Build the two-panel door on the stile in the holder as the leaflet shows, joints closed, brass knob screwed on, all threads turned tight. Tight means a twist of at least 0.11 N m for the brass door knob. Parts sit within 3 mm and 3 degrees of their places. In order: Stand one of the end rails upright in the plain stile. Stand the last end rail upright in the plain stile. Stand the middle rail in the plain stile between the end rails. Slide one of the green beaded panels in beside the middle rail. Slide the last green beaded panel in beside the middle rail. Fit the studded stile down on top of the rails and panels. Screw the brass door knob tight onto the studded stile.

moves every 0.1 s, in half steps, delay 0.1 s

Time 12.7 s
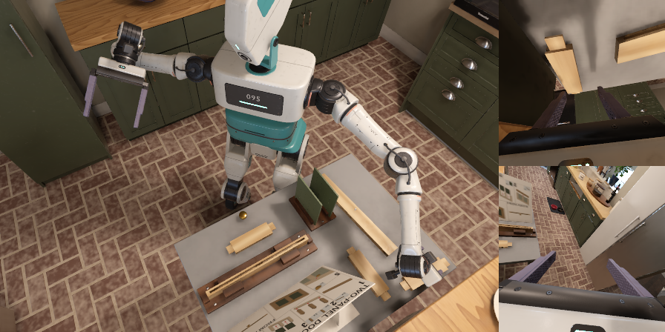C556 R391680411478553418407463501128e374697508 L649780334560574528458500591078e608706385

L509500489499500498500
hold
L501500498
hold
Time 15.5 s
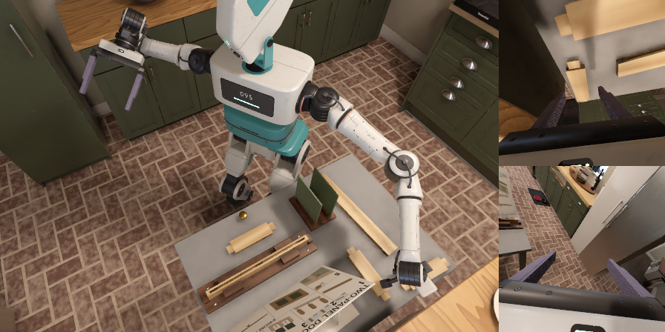C556 R381680432464553423409463517128e381697532 L637778324552582523460501591081e607701381

L501514504499496504500
hold
hold
hold
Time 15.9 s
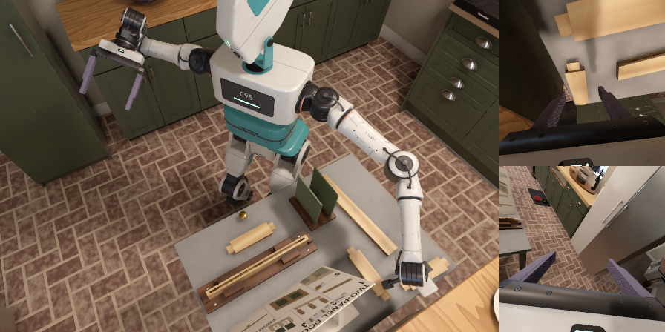C556 R381679433464553423409463517128e381697532 L637781325550584524457500590081e607702381

L500518500
L500538500
L498546501
L498542501
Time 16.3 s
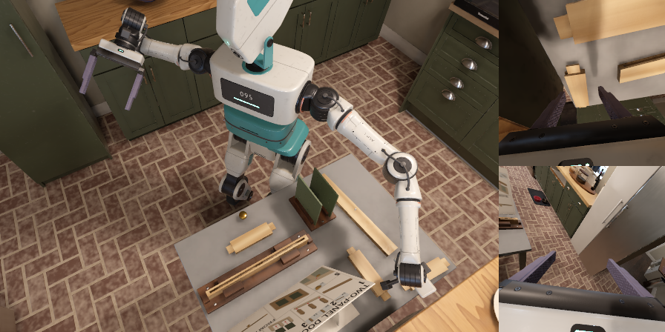C556 R381679433464553423409463517128e381697532 L637785325550584524457500590081e605703380

L500530500
L500520500
hold
hold
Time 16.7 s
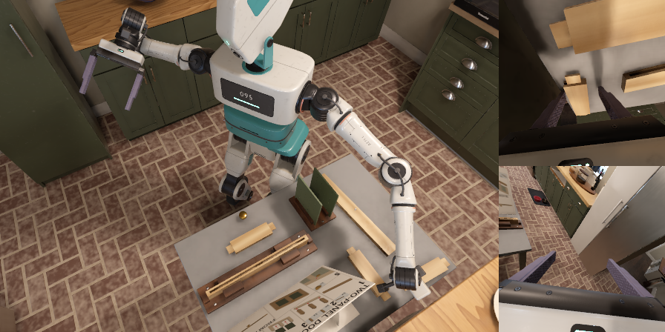C556 R381679432464553423409463517128e381697532 L637792325550584524457500590081e603706378

L500500500498500501460
L500500500500500500460
L500500500500500500460
L500500500
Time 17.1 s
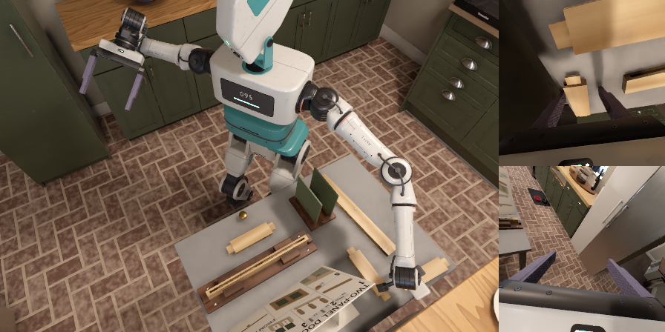C556 R381679433464553423409463517128e381697532 L637792325550584523457500590081e603706378

L500500500500500500460
L500500500500500500460
L500498500500500500490
L500488500500500500490
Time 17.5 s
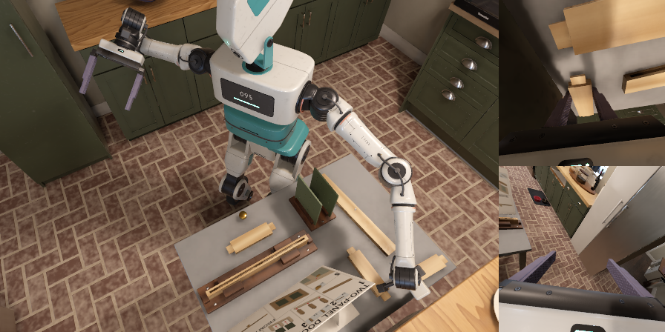C556 R381679433464553423409463517128e381697532 L637792325549584523457500590050e603706379

L500476500500500500490
L500458500
L500446500
L500452500
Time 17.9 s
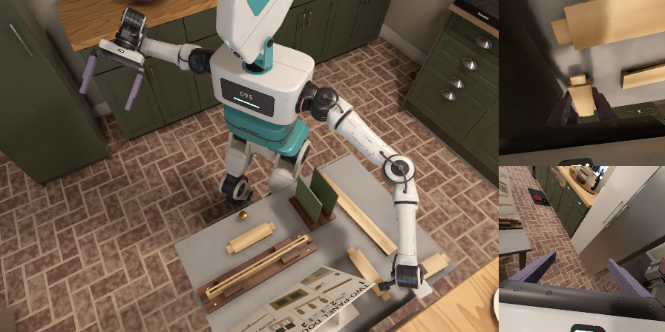C556 R381679432464553423409463517128e381697532 L637787325549584523457500590050e605704380

L500468500
L501484502
hold
hold
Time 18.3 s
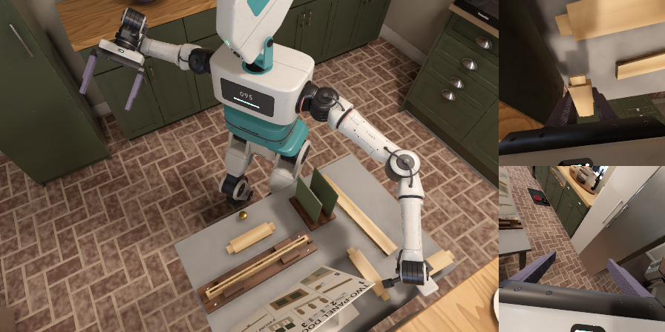C556 R381679432464553423409463517128e381697532 L637779325549584523457500590050e608701381

hold
L498478499496496499500
L493450498489492497500
L489422497482488497500
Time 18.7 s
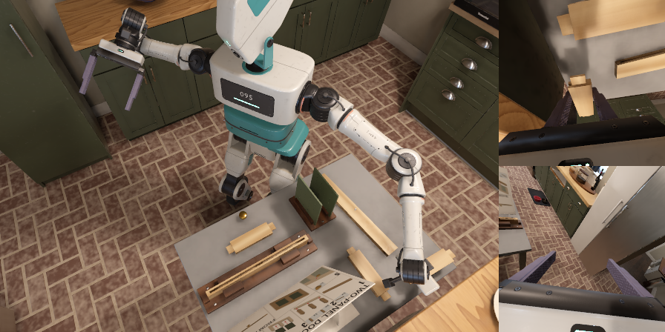C556 R381679432464553423409463517128e381697532 L636776325549584522455503589050e608701382

L486402496478486496500
L486394496476486497500
L486392496475484495500
L486392496475484495500
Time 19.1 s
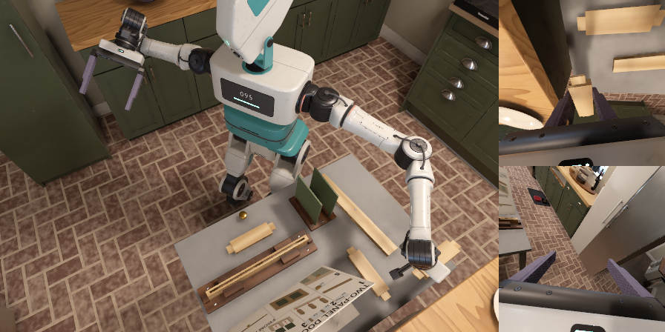C556 R381679432464553423409463517128e381697532 L633755324549586512447519583050e615695389

L484396494478486496500
L484418496482488497500
L482440497485490498500
L482452495487492498500
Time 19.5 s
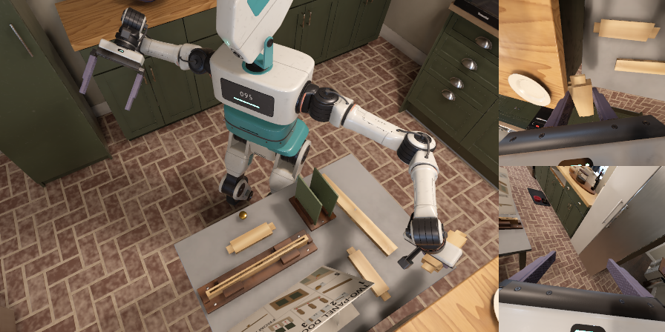C556 R381680433464553423409463517128e381697532 L630735323550586503440533573050e617693391

L480456496487492498500
L478464496489494499500
L476472497490494501500
Re498500501 L476474497490494501500e499464504
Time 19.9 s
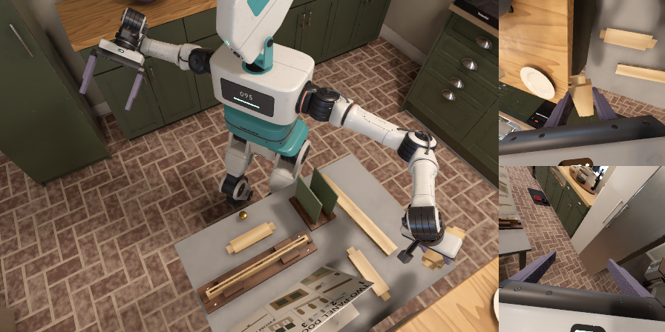C556 R381679432464553423409463517128e381697532 L626726322551586498436540566050e617691391

L476474497490494501500e500466506
L460470497486490502500e497470503
L436468496480488504500e490470495
L417472494478486504500e484468488
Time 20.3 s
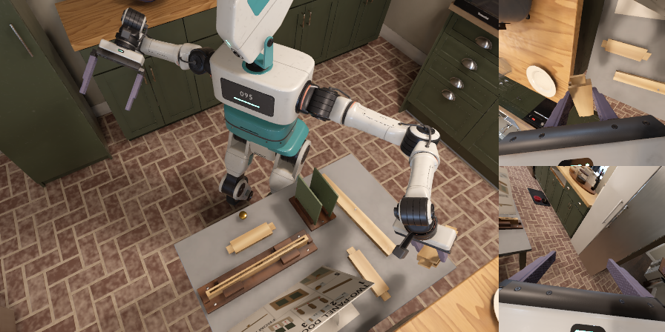C556 R381680432464553423409463517128e382697532 L618720322550586492432545557050e617685391

L403482491477486507500e481472485
L395494492478486509500e478474483
Re498504494 L391498493478486509500e473474479
L389500491478488509500e468470476
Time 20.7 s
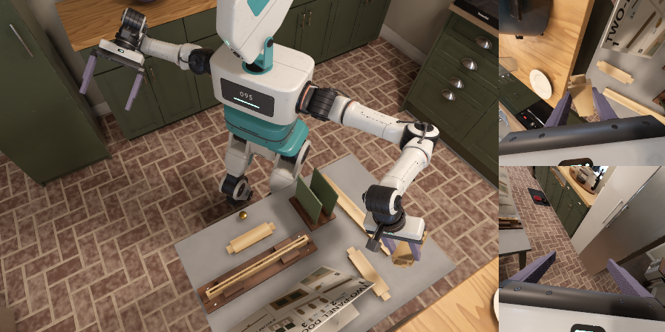C556 R381680432464553423409463517128e382696532 L596717320547586482424550541050e613678388

L389500491476488509500
L389498491476486511500
L389500491478486511500
L391500491478486509500
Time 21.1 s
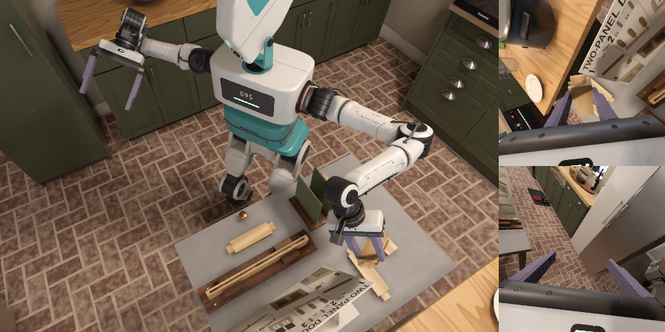C556 R381679433464553423409463517128e381697531 L572717318544585471417551524050e604672382

L391498491476488509500e438468473
L391498491476488509500e432468474
L389498493476486509500
L389498491476486509500
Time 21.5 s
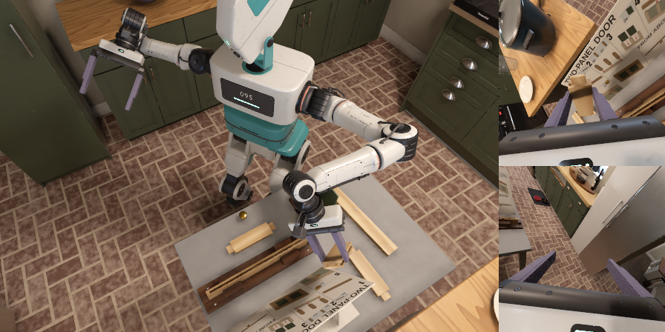C556 R381679433464553423409463517128e381697532 L548717317542582461412548506050e590665376

L391498491476488509500
L393496490478488509500
L393496492478488509500
L391498493476488509500
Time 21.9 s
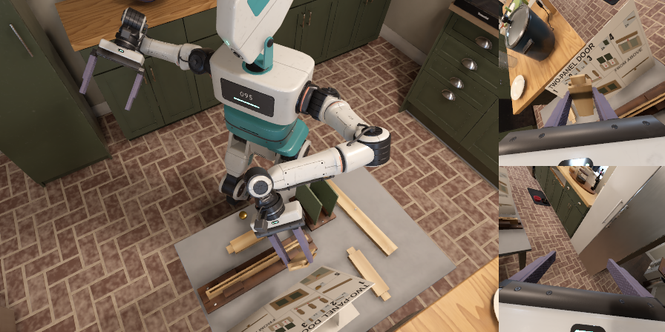C556 R381679433464553423409463517128e381697532 L524716315541577451410542489050e571661371

L391498493476488509500e398494499
L391496493476486509500
L391496493476486509500
L391496493476488509500
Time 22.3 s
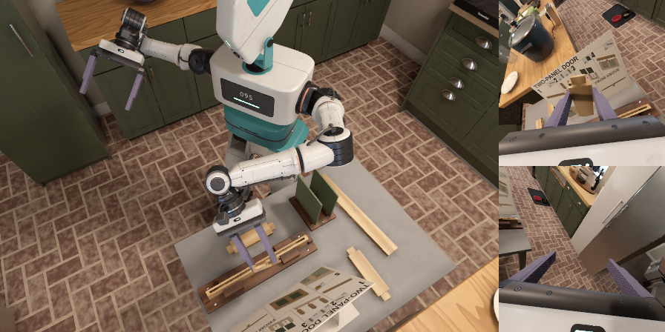C556 R381680433464553423409463517128e381696532 L500716314542570442409532473050e548661370

L393496492476488509500
L398504493476488509500
L402514494476490509500
L414536492474492512500
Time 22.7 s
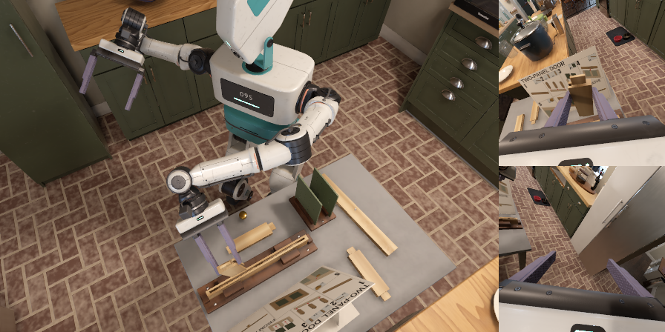C556 R381680433464553423409463517128e381696532 L477717312544562435411520459050e523666375

L431560491474492516500
L452576493479494513500
L472578496486496508500
L485564498
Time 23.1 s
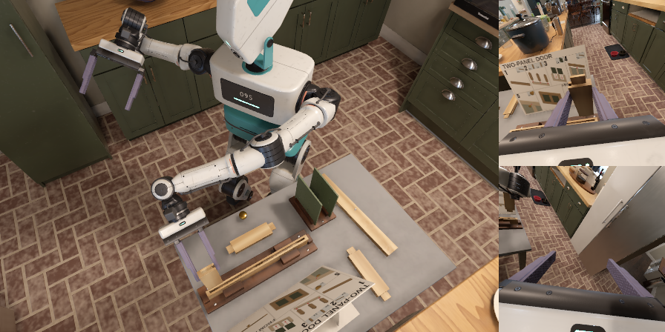C556 R381680432464553423409463517128e381696532 L464730311542555428412504452050e507679382

L495544497499500502500
L500524500
hold
hold
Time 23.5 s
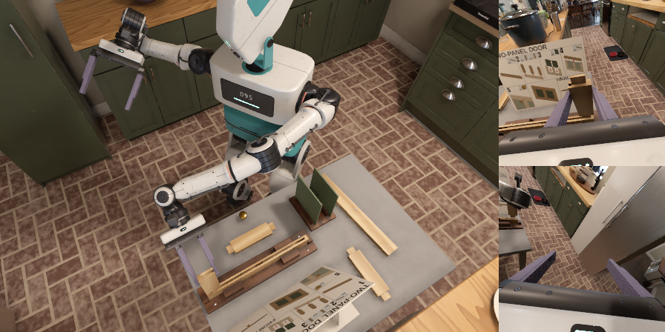C556 R381679432464553423409463517128e381697532 L462739311541555427413501452050e505686382

hold
L498504501
L498510501
L498514501498502501500
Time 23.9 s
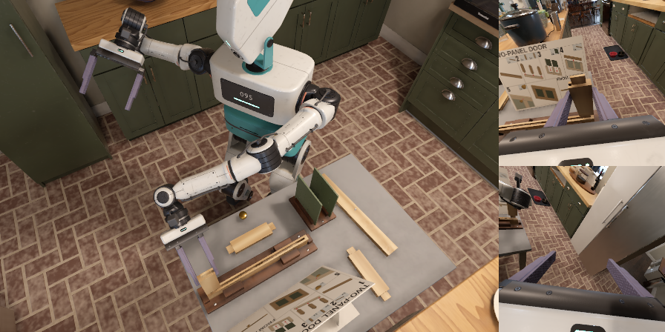C556 R381679433464553423409463517128e381697532 L462739311541555427413501451050e505686382

L500516500
L502516499500500500500
L501518502
L499522502
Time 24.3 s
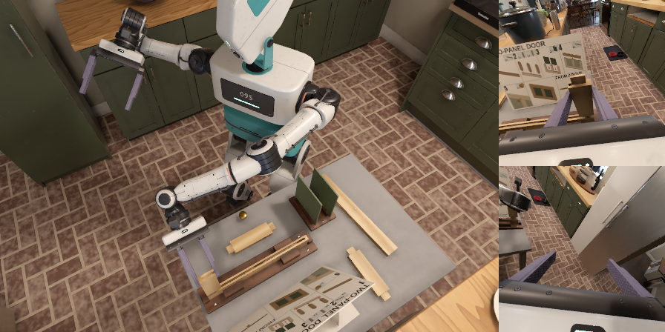C556 R381679433464553423409463517128e381697532 L462742311541554427412501452050e505687382

L500522500
L501518498
L500512500
L500506500
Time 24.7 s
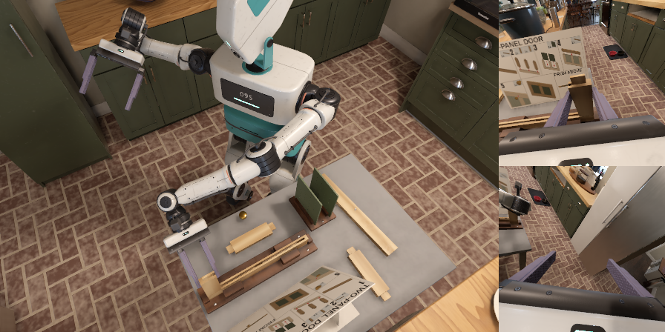C556 R381679433464553423409463517128e381697532 L462747311541554427412501452050e504690382

hold
hold
L500504500502500499524
hold
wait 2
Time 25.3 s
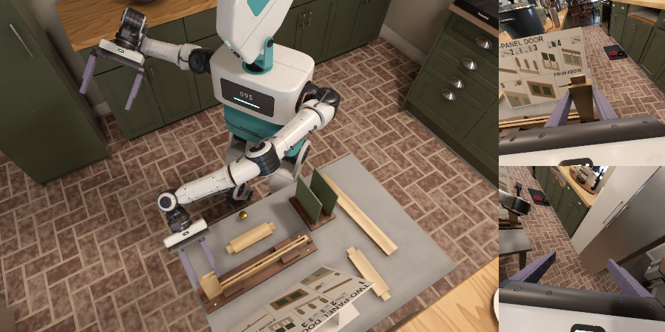C556 R381679433464553423409463517128e381697532 L462747311541554427412501452050e504691383

L499502498500500500500
hold
L497498505
L489490520
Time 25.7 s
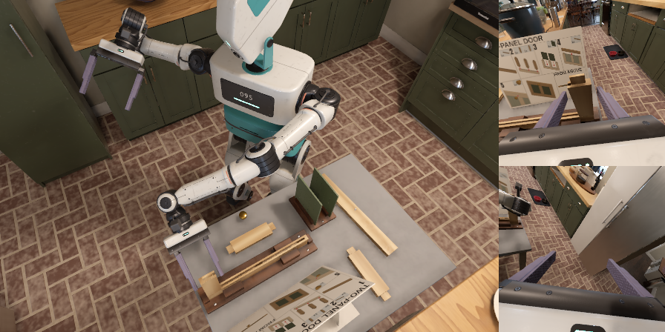C556 R381679433464553423409463517128e381697532 L462747311541554427412501452074e504691383

L482480537
L482464551502504501500
L492452557505508503500
L519440542510512505500
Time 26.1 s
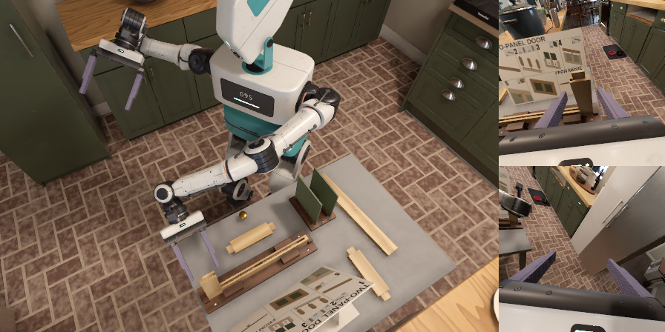C556 R381680433464553423409463517128e381697532 L459743319540555426412501453074e504687383

L545436526514518506500
L562430519519522507500
L568426519519522507500e624420467
L571426521519522507500
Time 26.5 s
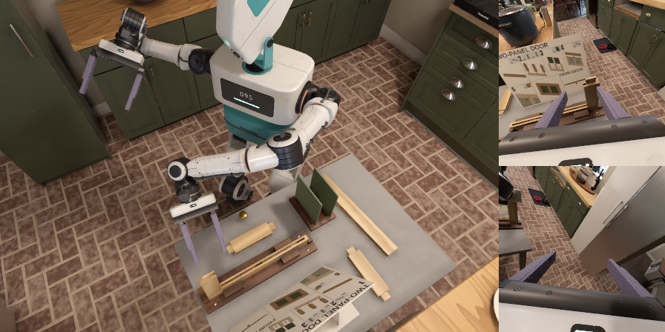C556 R381680432464553423409463517128e381697532 L467729326527563427406501466074e522670375

L571432521519524507500
L577442521519524507500
L580450522517524508500
L584458523515524508500
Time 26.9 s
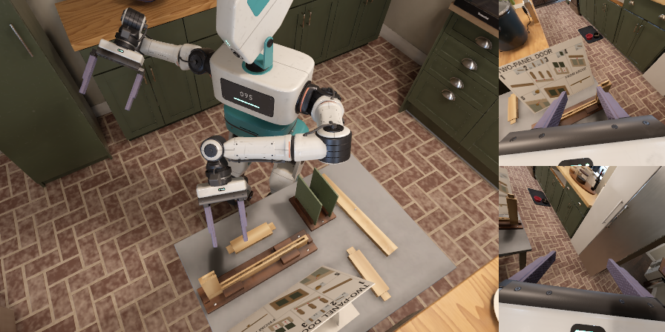C556 R381680432464553423409463517128e381697532 L482715330510573433401498483074e550659371

L587466524515526508500
L591478525515526510500
L595488526514526511500
L598496529513526509500
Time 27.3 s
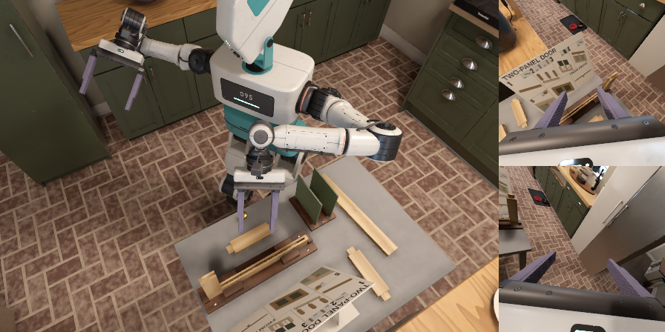C556 R381679432464553423409463517128e381697532 L501707336492580440400492503074e581662373

L601500530513526509500
L600502529513526509500
L600500529511526509500
L601502530511526509500
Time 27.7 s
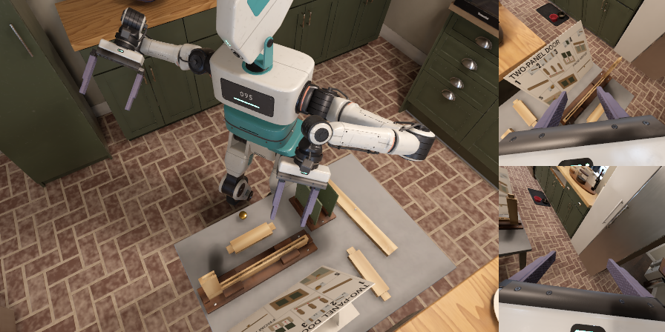C556 R381679432464553423409463517128e381697532 L522706342475583451404484522074e609677385

L601502530513526509500
L589508526511526509500
L571516523509524510500
L544516514506514507500
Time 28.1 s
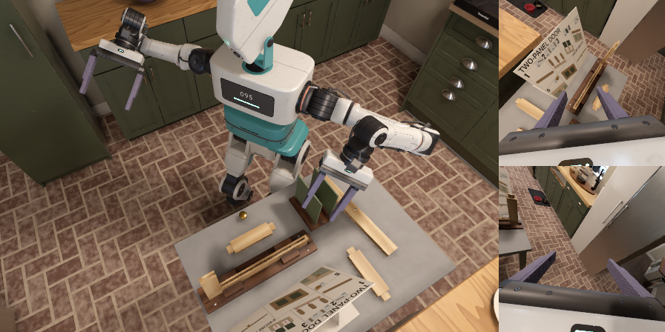C556 R381679433464553423409463517128e381697532 L543707348459584464412474539074e624695401

hold
hold
L498500499502500499500
L500500500
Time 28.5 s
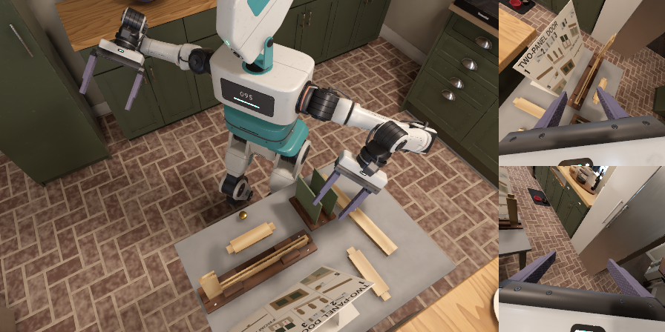C556 R381680433464553423409463517128e381697532 L549709350455584469415470544074e627699406

hold
hold
B500500505
B500500515
